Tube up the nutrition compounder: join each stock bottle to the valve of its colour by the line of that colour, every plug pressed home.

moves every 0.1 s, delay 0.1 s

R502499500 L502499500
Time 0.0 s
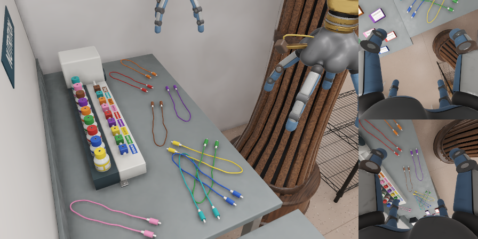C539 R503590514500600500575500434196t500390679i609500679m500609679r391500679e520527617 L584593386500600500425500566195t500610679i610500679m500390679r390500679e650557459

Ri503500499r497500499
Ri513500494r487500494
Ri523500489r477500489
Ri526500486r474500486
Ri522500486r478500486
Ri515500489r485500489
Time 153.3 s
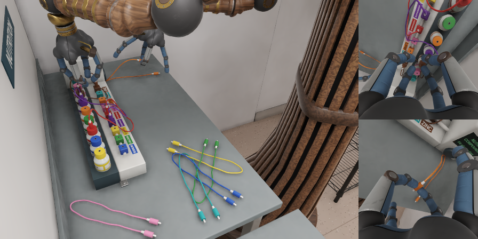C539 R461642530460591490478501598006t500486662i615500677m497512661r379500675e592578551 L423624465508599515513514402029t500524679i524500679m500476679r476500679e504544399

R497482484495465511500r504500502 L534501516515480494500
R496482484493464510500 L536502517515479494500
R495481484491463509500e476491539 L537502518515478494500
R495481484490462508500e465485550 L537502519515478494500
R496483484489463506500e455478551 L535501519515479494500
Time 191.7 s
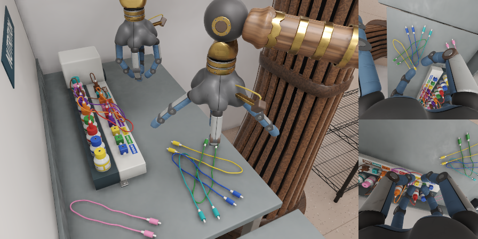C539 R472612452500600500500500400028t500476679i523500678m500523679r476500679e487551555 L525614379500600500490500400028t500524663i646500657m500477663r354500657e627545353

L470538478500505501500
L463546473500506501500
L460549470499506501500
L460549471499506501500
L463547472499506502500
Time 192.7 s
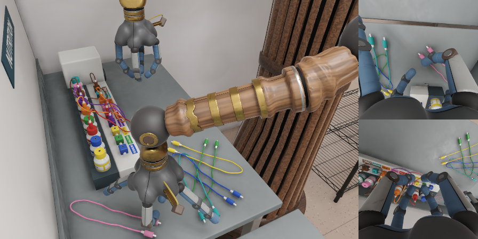C539 R471612452500600500500500400028t500476679i523500678m500523679r476500679e487551555 L491657354502600501472501404026t500523663i646500657m500477663r354500657e587544360

hold
L501499501
hold
hold
L503504500499502500500
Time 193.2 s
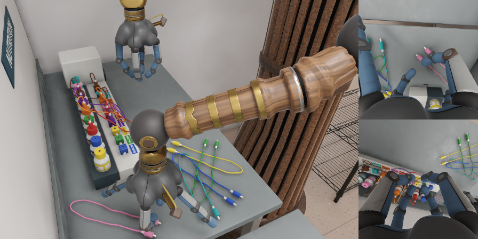C539 R472612452500600500500500400028t500476679i523500678m500523679r476500679e487551555 L490658353500600500472500404026t500523663i646500657m500477663r354500657e586544361

L506510499499505500500
L510517499500508500500
L513523498500510500500
L512524498500509500500
L508522498500507501500
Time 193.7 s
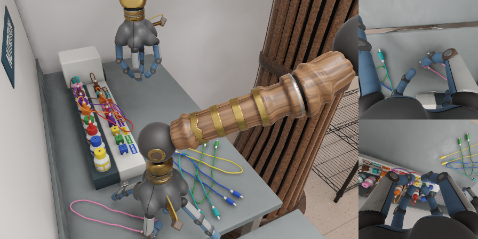C539 R472612452500600500500500400028t500476679i523500678m500523679r476500679e487551555 L495667352501600500459500409026t500523663i646500657m500477663r354500657e586546363

L503516500
L499510502
L493503503
L490500504
L489499505
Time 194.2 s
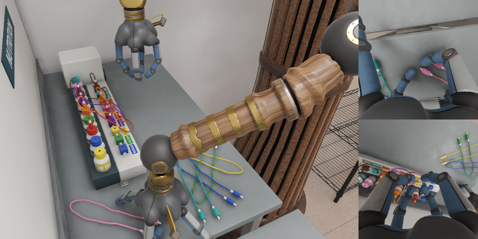C539 R472612452500600500500500400028t500476679i523500678m500523679r476500679e487551555 L493673352500600500455500411026t500523663i646500657m500477663r354500657e582548367

L490500505
L492500503
L495500502
L499500501
hold
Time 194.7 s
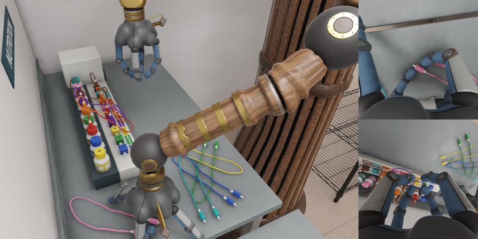C539 R471612452500600500500500400028t500476679i523500678m500523679r476500679e487551555 L489674353500600500456500410025t500522663i646500657m500478663r354500657e576547370

hold
Lt500495500m499504500
hold
Lm500504500
Lt500496500m500504500
